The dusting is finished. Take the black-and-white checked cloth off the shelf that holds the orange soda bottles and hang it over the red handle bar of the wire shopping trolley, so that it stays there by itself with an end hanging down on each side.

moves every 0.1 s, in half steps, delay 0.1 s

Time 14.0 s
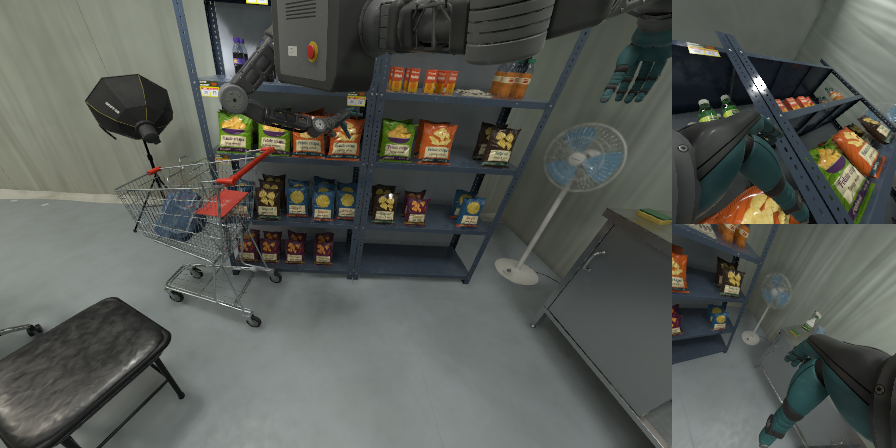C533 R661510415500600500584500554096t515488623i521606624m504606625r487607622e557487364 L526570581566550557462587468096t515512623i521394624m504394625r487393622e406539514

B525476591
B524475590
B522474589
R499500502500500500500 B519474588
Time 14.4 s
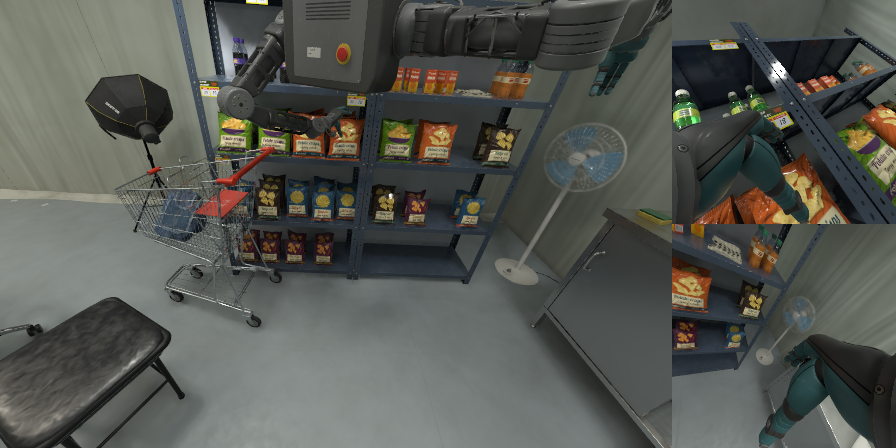C533 R688510460500600500568500574096t515488623i521606624m504606625r487607622e600487384 L515570586549550572471587459096t515512623i521394624m504394625r487393622e415539491

B517474585
R500500500 B515474582
B512475578
B510477573
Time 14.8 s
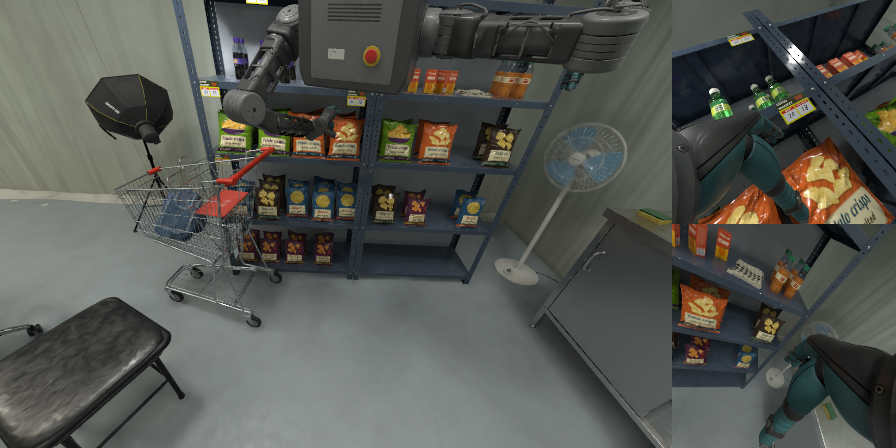C533 R701510503500600500548500588096t515488623i521606624m504606625r487607622e634486410 L503570585531550581482587454096t515512623i521394624m504394625r487393622e429539470

B508478569
B506480564
B504482558
B503484552
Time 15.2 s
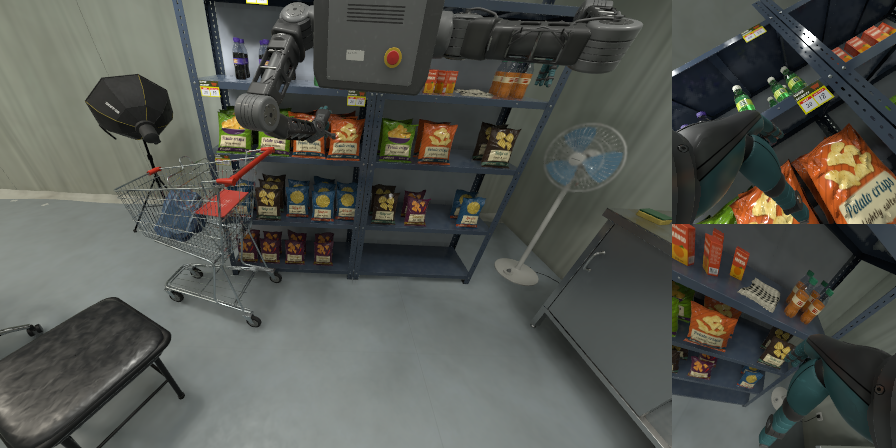C533 R704510537500600500531500595096t515488623i521606624m504606625r487607622e656486434 L494570580515550585491587451096t515512623i521394624m504394625r487393622e444539452

B502486546
B501489540
B501491532
B501493525
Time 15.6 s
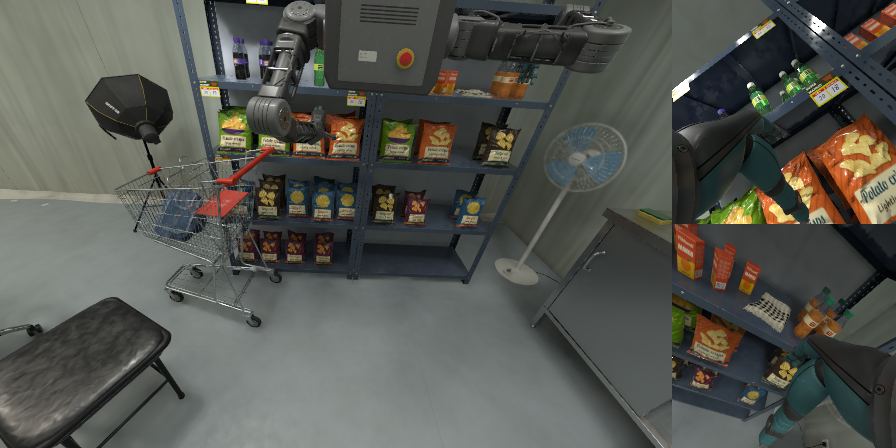C533 R701510558500600500519500598096t515488623i521606624m504606625r487607622e668486452 L487570575504550587497587450096t515512623i521394624m504394625r487393622e455539441

B500495518
B500497511
hold
hold
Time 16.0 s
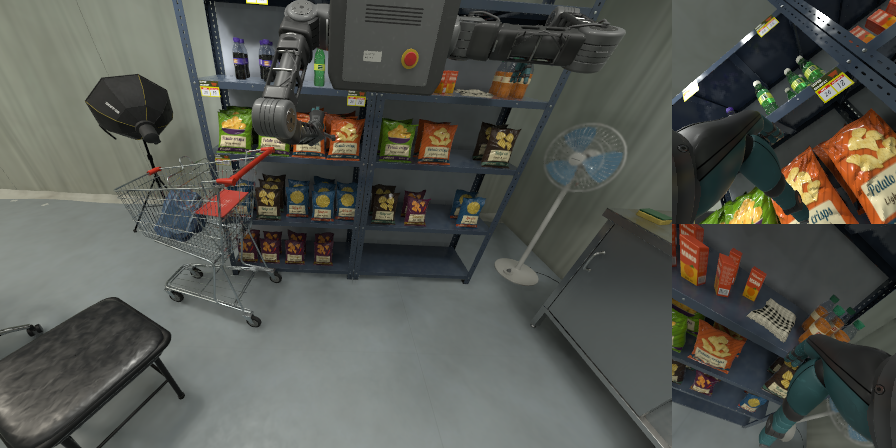C533 R699510566500600500514500599096t515488623i521606624m504606625r487607622e671486460 L485570573500550587499587450096t515512623i521394624m504394625r487393622e459539437

hold
hold
hold
R490502515503500500500t500509501i500491501m500490500r500491500
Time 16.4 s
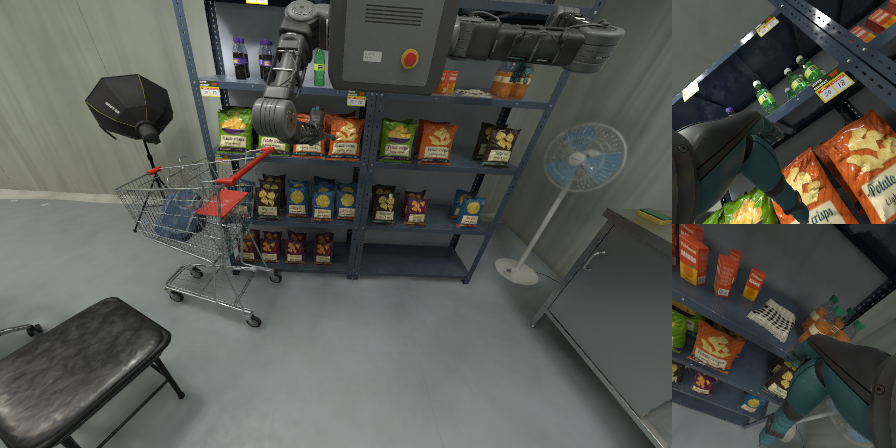C533 R699510566500600500514500599096t515488623i521606624m504606625r487607622e671487460 L485570573500550587499587450096t515512623i521394624m504394625r487393622e460539437

R477504533508500499500t500512501i500488501m500488500r500488500
R466506555513500498500t500512501i500486501m500488500r500488500
R463506571514500499500t500512500i500489500m500488500r500488500
R463508589513500498500t500513500i500488500m500488500r500488500
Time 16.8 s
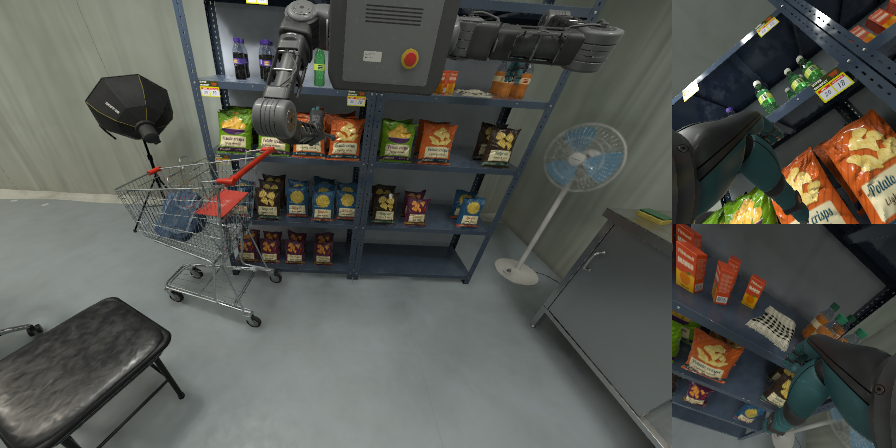C533 R695511574501600506515494599078t515500624i521592626m504594625r488594622e672486461 L485570573500550587499587450096t515512623i521394624m504394625r487393622e460539437

R465510602513500498500t500512500i500489500m500488500r500488500
R470512612t500503500i500499500m500499500r500494500
R478514615t500512499i500494499m500497499r500495500
R482514619500500500500t500503500i500497500m500496500r500497500
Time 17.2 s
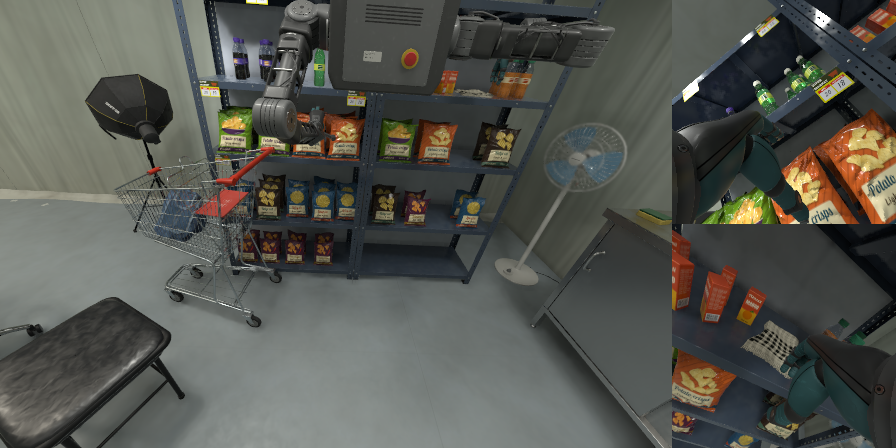C533 R688513595502599512514488598057t515511624i521582626m504584625r488582622e677484474 L485570573500550587499587450096t515512623i521394624m504394625r487393622e460539437

R486516617497500500500t500503500m500495500
R489516612493500502500t500502500i500498500m500499500
R489516602489500501500t500499500i500499500m500499500
R490514589489500501500i500500499
